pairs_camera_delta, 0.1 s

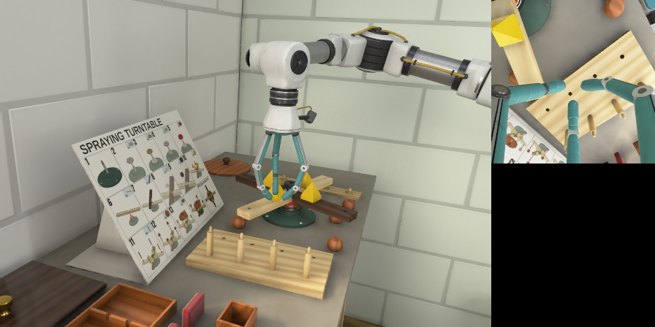R 70 68 900, -4 95 31, 5 31 -95, 24, tips 0 -18 199, 16 9 199, -16 9 199. Base. Camera 1270, 5 -95 -30

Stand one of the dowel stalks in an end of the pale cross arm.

position x=-6 y=+35 z=-64 rotation rx=-0.2 ry=+0.0 rz=+0.1 grip=+1 thumb thumb_x=+0 thumb_y=-1 thumb_z=+1 index index_x=+1 index_y=+0 index_z=+1 middle middle_x=-1 middle_y=+1 middle_z=+1 | base forward=+0 left=+0 turn_left=+0.0
